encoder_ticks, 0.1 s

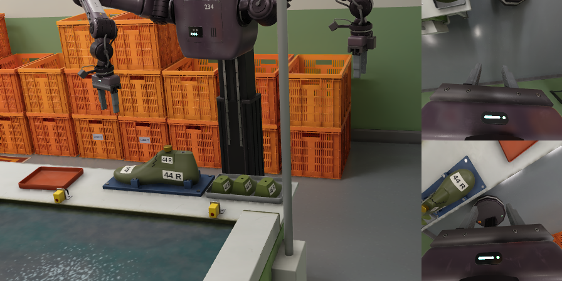R joints 117 43 -127 107 -68 13 -15, 468 -220 245, 0 0 -100, -25 -97 0, 64. L joints 28 137 -55 105 -63 35 -12, 212 614 361, 0 0 -100, -100 3 0, 46. Torso joints 813. Base. Camera 1963 1106 825, -80 -49 -35, -49 87 -7
3377,2542,609,3268,1279,2198,1877,64,2371,3611,1426,3238,1329,2449,1913,46,813,0,0,2048

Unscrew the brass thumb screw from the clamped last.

3377,2542,609,3270,1279,2197,1878,64,2371,3611,1425,3237,1329,2449,1912,46,813,15,-33,2087
